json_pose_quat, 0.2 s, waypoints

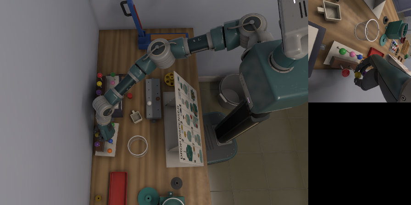R 721 -4 138, 70 3 -72, -56 64 -52, 15, tips 14 29 124, 25 58 126, 6 59 126, -10 43 56, -22 42 51. Camera 514 282 1268, -7 -33 -94, -98 19 1
{"arm": {"position": [0.721, -0.004, 0.138], "rotation": [0.347, -0.399, 0.836, -0.148], "gripper": 0.015, "thumb": [0.014, 0.029, 0.124], "index": [0.025, 0.058, 0.126], "middle": [0.006, 0.059, 0.126], "ring": [-0.010, 0.043, 0.056], "little": [-0.022, 0.042, 0.051]}}

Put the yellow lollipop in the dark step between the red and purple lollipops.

{"arm": {"position": [0.721, -0.005, 0.131], "gripper": 0.000, "thumb": [0.016, 0.039, 0.122], "index": [0.023, 0.053, 0.124], "middle": [0.006, 0.056, 0.124]}}
